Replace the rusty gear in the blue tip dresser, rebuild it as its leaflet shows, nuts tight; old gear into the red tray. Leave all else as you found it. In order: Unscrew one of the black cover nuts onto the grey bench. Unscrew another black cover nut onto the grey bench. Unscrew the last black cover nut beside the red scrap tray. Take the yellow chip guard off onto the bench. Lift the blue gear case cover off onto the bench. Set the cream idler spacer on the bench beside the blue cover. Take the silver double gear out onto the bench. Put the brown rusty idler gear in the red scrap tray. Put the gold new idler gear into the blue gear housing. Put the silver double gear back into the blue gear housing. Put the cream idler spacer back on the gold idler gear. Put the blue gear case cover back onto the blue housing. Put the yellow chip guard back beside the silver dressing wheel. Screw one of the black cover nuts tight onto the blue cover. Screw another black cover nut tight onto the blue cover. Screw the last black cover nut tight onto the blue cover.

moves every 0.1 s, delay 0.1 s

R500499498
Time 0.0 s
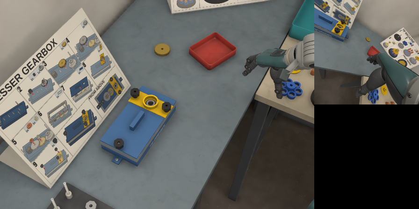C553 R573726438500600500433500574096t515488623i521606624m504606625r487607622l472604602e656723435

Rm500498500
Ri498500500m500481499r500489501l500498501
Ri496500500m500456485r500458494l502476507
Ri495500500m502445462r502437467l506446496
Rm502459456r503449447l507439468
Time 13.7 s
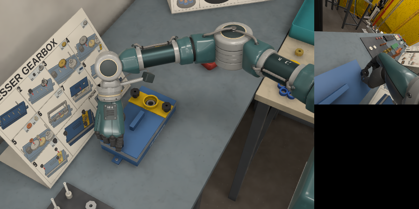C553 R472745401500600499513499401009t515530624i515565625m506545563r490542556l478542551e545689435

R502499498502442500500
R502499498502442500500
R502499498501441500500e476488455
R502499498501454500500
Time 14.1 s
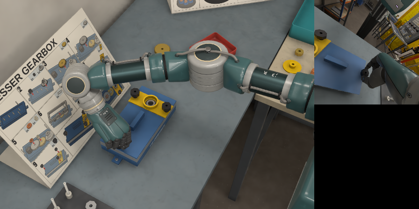C553 R472745401499600499584500445009t515530624i515565625m506545563r490542556l478542551e529686415

R502499499502477499500
R503499499
R503499499502499500500
hold
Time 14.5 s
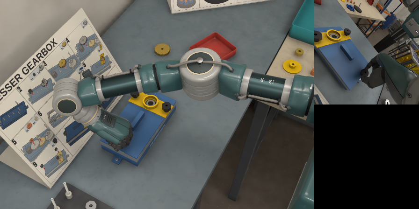C553 R472745401500600499599499484010t516530624i515564625m506545563r490542556l478542551e525683408

hold
R502499498501502500500t501522492i504476491
R502499498501505500500t500501500i500499500
R502499498502512500500t500499500i500501500
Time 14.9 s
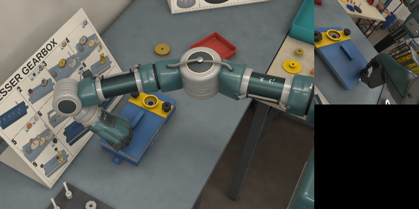C553 R472745401500600499599499483010t516529624i515564625m506545563r490542556l478542551e525683408

R501499498502521500500t500499500i500502500
R501500499501536500500t500500499i500503500e507503516
R501500500501548500500t500499499i500503500
R501499501501555500500t500493500i500508500m500499504r500500503l501498502
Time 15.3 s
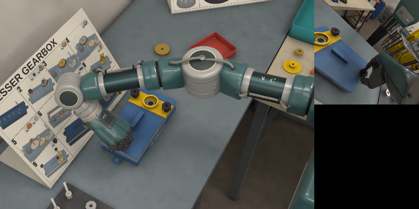C553 R472745400500600499588500453015t516525624i515567625m506545563r490542556l478542551e527684412

R501499501500556500500i500505500m500498507r500499504l500499503e534506549
R501499501500557500500t500495500m500498508r500498508l501498506
R500500500501557500500t499500500m500500506e544502546
R500500499500557501500m500501505l500500503
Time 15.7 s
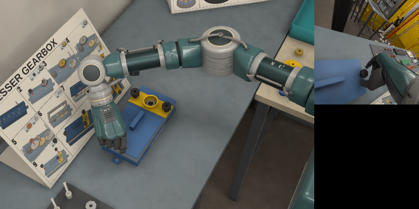C553 R472745401501600500527500404023t516519624i515573626m506543569r490541561l478540555e541686432

R500499499500555501500m500500502r500500502l500500502e543492535
R500499499500550501500t500501500m500501502r500500502e534482526
R499500499500544501500e523474517
R500500499500540501500l501500501
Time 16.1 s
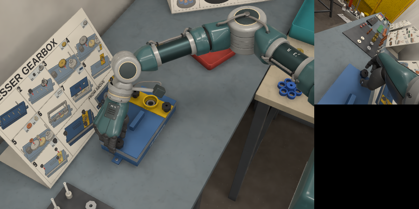C553 R472745401501600500450501413023t515520624i515573626m506543573r490540565l478539558e557682446

R500500499500535501500
R501500499500532500500
R501500499500530500500e500482499
R501499499500530500500e499494499
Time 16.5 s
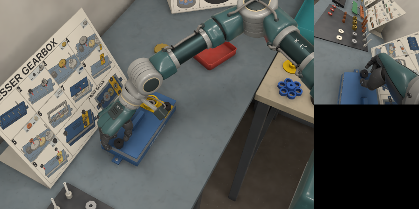C553 R472745401500600500413500450023t515520624i515573626m506544574r490540566l479539559e561670449

R501499499500532500500
R500500500501534501500
R499499499501537501500
R500499499500545500500
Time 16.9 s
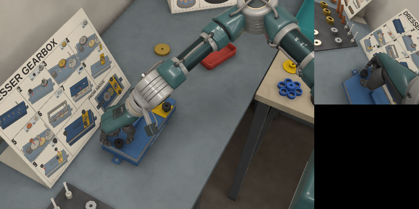C553 R472745401500600500400500494023t515520624i515573626m506544574r490540566l479539559e561669448

R501500498500552500500e473507482
R501500499500556500500
R501499499501556500500e463509470
R502500498501556499500e463510467
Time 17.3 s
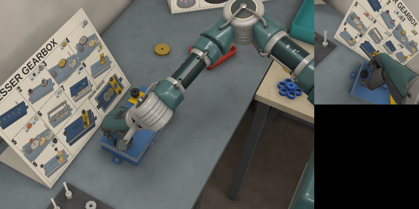C553 R472745402499600499421500562023t515520624i515573626m506544574r490540566l479539559e550672441

R502501498500556499500
R502501498500557499500e470517465
R503500498500557498500e474512465
R503501496500556498500e476498464
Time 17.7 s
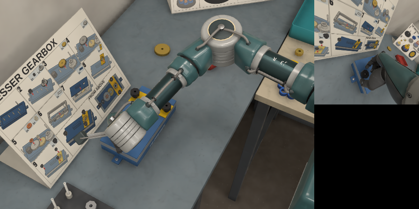C553 R472745402499600500492500600023t515520624i515573626m506544574r490540566l479539559e537678428

R503501496500556498500e477487463
R501499497500556499500e480491466
R500497497500550500500e487510475
R501498498500530500500
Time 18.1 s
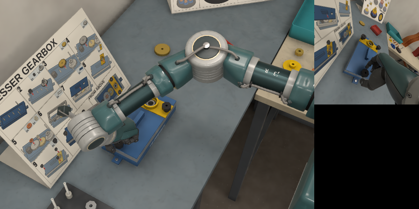C553 R473745401500600500569500573023t515520624i515573626m506544574r490540566l479539559e527675413

R503501500499511499500
hold
hold
Rt500503500i500496500
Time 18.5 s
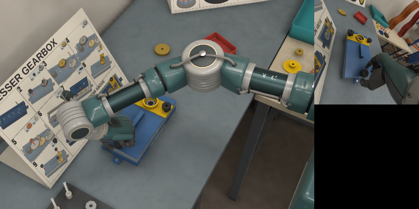C553 R473745401500600500586500551023t515520624i515573626m506544574r490540566l479539559e526679411

Rt500505500i500494500
R500500499501499500500
R501500499501498500500t500504500i500494500
R501499499500497500500t500504500i500494500
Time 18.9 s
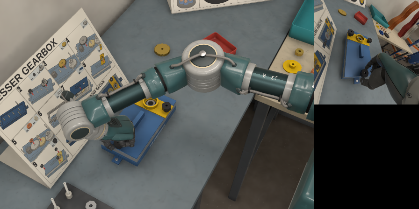C553 R473745401500600500586500552016t515524624i515568626m506544574r490540566l479539559e526679411

R501499499500495501500t500504500i500494500
R501499499500489501500t500502500i500496499e501492503
R500499499500480500500t501508498i502490497m500500498r500500498l500500499e501486503
R500499500500465500500t501515495i503484494m500500497r500500497l500500497
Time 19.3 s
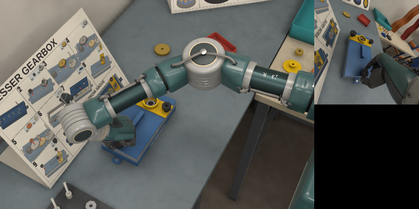C553 R473745401500600500580500560013t515526625i515565626m506544574r490540566l479539559e527677412

R500499500500452500500t501517495i503482494m500500497
R499499501500446501500t501517495i503481494m500500497r500500497l501500497e513479522
R499499500500445501500m500500497r500500497
R499498500501444501500m500500497l501501498
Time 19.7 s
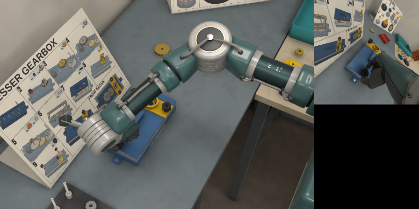C553 R473745402500600500529500596011t515527624i515564625m507544571r490540563l479539556e531669419

R498498500500444500500m500500497r500500497l500500498
R498499500500444500500
R498499499500445501500m500500497r500501497l500500498e532490532
R498498499500445501500
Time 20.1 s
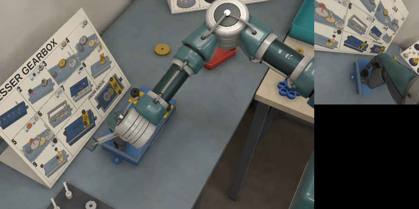C553 R472745402501600500448501586012t515526624i516562625m507544567r490540560l479540554e541663432

R498499499500445500500i502484494m500500497r500501498l500501498e533494527
R498499499500449501500
R499499498500454500500e520492513
R499499498499460500500i503484495m500501499r500501499l500501499
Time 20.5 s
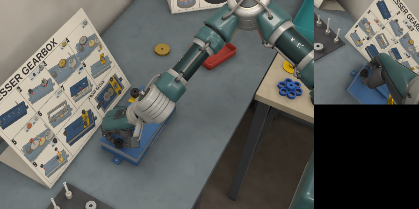C553 R472745401501600501403500522012t515526624i515562625m507544564r490541557l478541552e554660443

R499499498499468500500
R499499498499474500500
R499499498500476500500t501519495r500502499e503509504
R499499498500475501500
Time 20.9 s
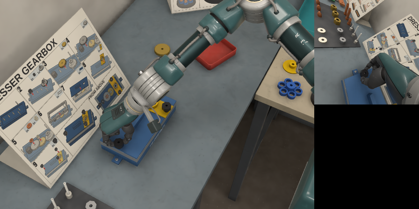C553 R472745401501600500404501473012t515526624i516562626m507545563r490542556l478542551e558657444

R500499498499473500500
R500499498499471500500
R500499498500470500500
R501499498500468500500
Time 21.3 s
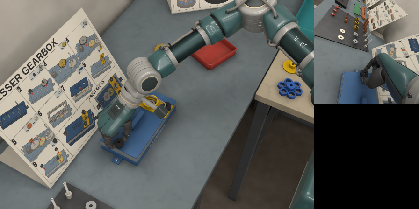C553 R472745401500600500421500438013t516526624i516562626m507545563r490543556l478542551e560668448

R501499498499461500500e484528490
R501499498499454499500
R501499497500448499500
R502499497500445500500e459511464
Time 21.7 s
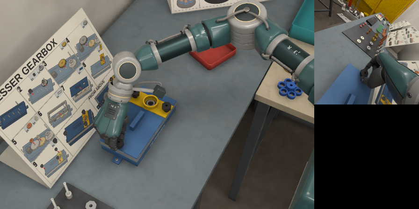C553 R472745401500600500466500406012t517527624i516563626m507545563r490543556l478542551e554679444

R502499498500444500500
R502499498500443499500
R503499498500443499500e458499445
R503500498501445499500
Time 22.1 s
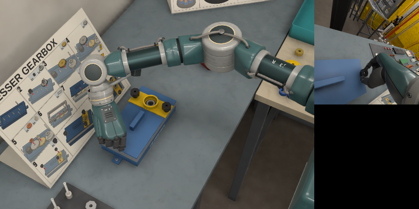C553 R472745401499600500545500411012t517528624i516564626m507545563r490543556l478542551e537683427

R502499498501462499500
R502499498501484498500
R502499499501496499500t498517495i502481493
hold
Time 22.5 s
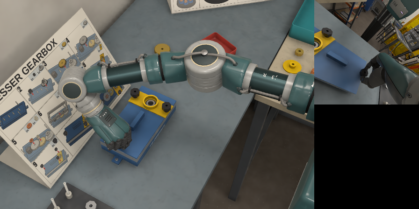C553 R472745401499600499585500447012t517528624i516564626m507545563r490543556l478542551e528682413

hold
R502499498501502499500t499514496i503484495
R502499499501505499500t500506498i501493498
R501499499500512500500t501500500i500501500
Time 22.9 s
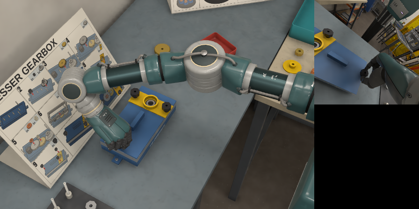C553 R472745401500600500585500447012t516527624i515564626m507545563r490543556l478542551e528682413

R501499499500521500500t501499500
R501499499500536500500t501499500i500502500e518501530
R501500499501549500500t501498500i500502500
R501499501501555500500t500496500i499505500m500500501e540500549
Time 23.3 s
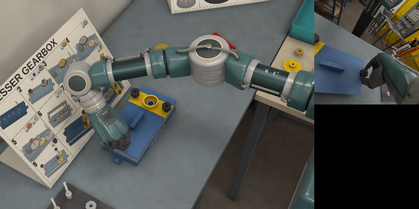C553 R472745400500600500563500423015t516525625i515566626m507545563r490543556l478542551e532682421

R501499500500557500500t500493500i500507500m500499505r500499502l500499501
R501499499499558501500t499495500m500498507r500498506l501498505e543493542
R500500499499556501500t499499500m500498508r500498504l500499504
R500499499499551501500i500500499m499500506r500498506l501499506
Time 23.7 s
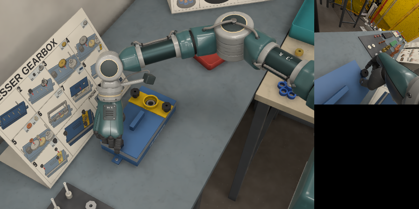C553 R472745401501600501486501401024t516519624i515573626m507544568r490542558l478540552e550681441

R500500498500545500500r500499505
R500499498500539501500l501499504e514468508
R500499498500532501500m500500501l500500502e504461500
R501500499500527500500r500500501l500500501
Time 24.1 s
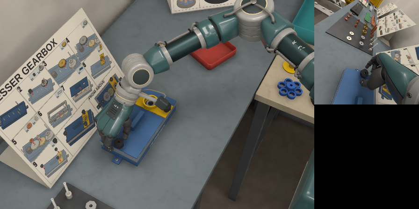C553 R472745401500600500427500432023t515520624i515573625m506544573r490540565l479539558e560671448

R500500499500524500500e493463489
R501500499500523500500e492470488
R501499498500524500500e497488495
R501500498500527500500e502514505
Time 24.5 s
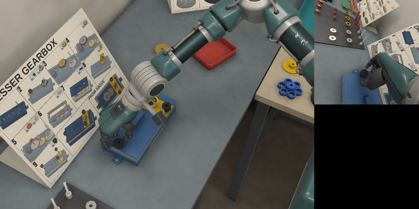C553 R472745401500600500407500462023t515521624i515573625m506544574r490540566l479539559e558656444

R500500501500530500500e504527509
R500499501500531501500
R500499499501537500500
R500499498501547500500
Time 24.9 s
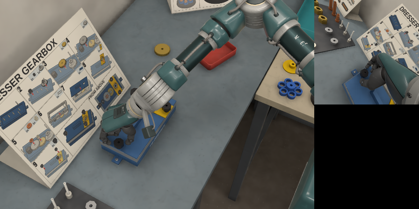C553 R472745402500600499400500503023t515521624i515573625m506544574r490540566l479539559e559663446

R500500498500554500500e469508478
R501500498500557500500
R501500498501557499500e463508467
R502500498500557499500
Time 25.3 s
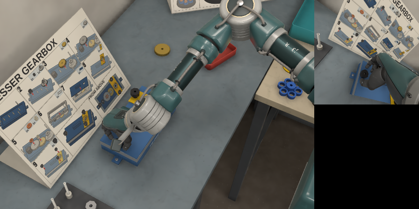C553 R472745402499600499429500570023t515521624i515573625m506544574r490540566l479539559e547667438

R502500498500557499500e469516466
R503501498500557499500
R502500497500557499500e475518467
R502501497500557498500e477511465
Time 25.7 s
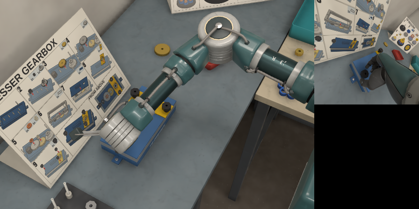C553 R472745402499600500505500600023t515521624i515573625m506544574r490540566l479539559e535673425

R501500496500544498500e483501472
R501499497500522499500e492498486
hold
hold
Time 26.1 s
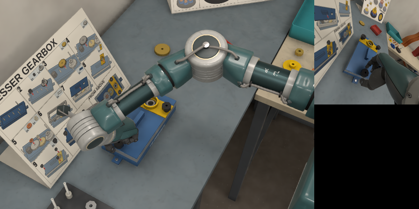C553 R472745401500600500562500579023t515521624i515573625m506544574r490540566l479539559e528675415

hold
Rt500505500i500496500
hold
Rt500505500
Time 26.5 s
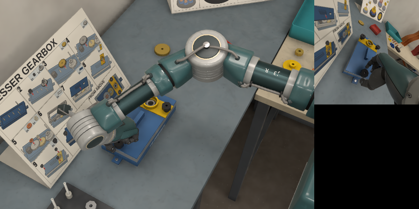C553 R473745401500600500562500578021t515521625i515572625m506544574r490540566l479539559e528675415

R500499499500499500500t500505500i500496500
R500499499500497500500t500504500
R501500499500494501500t499500500i500496500
R501500499501488501500i500496500
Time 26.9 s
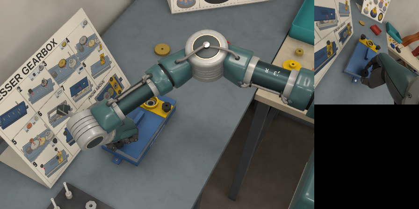C553 R472745401500600500561500580014t515527625i515568625m506544574r490540566l479539559e528674415

R501499500501481500500i500496500
R500499499500466500500t500502500i499500500e509486514
R500499500500451500500t501508498i501494498
R500499500500444500500t501515496i502488496m500500497r500500497l500500497e520479527
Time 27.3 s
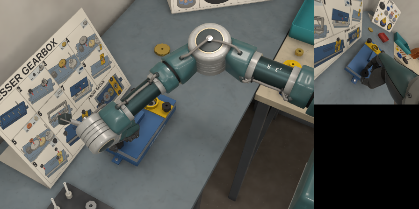C553 R472745401500600500533500594014t515525625i515566626m506544574r490540566l479539559e531671419

R500499500500444500500t501519495i503483495
R500499500500444501500t500518495m500500497l501500497e529484532
R500499500500443501500m500500497r500500497l501501498
R500499500500443501500m500500497l501501498e535491532
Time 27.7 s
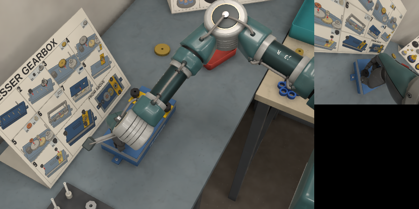C553 R472745401500600500453500588011t516528624i516564625m506544571r491540563l479539556e541663431

R499499500500444500500m500500497r500500497l500500498
R499499500500449500500m500500497r500500497l500500498e530495523
R499499500500454501500
R499500499500460501500t499517495m500500497r499501498l500501498e513487506
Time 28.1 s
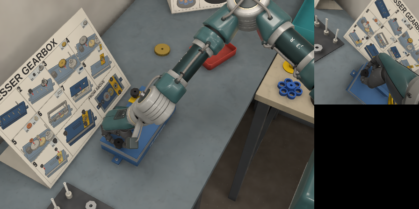C553 R473745401501600500403501526011t516528624i516564625m506544567r491540559l479540554e554660443

R499500500499468500500
R499500499499475500500e500486496
R499499500499478500500m500501498r500501499l500501499e502499501
R499499500500478500500e507520510
